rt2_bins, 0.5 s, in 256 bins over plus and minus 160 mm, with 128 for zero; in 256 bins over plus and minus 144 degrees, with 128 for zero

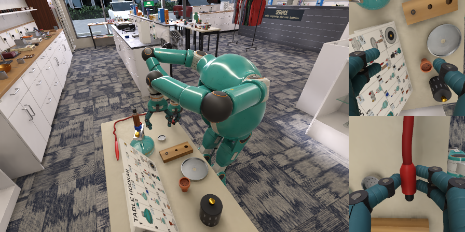R 272 -194 97, 12 -10 -99, -99 6 -12, 15, tips 0 -14 144, 12 18 146, -12 18 146. L 443 76 314, 1 1 -100, -95 32 -1, 74, tips 0 46 146, 12 -45 146, -12 -45 147. Base. Camera 614 698 818, -30 -76 -58, -92 40 -4

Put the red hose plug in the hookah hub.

0 182 104 172 115 116 132 255 128 128 128 128 128 128 128 128 128 128 128 128 128 128 128 104 128 128 128 128 128 128 128 128 128 128 128 128
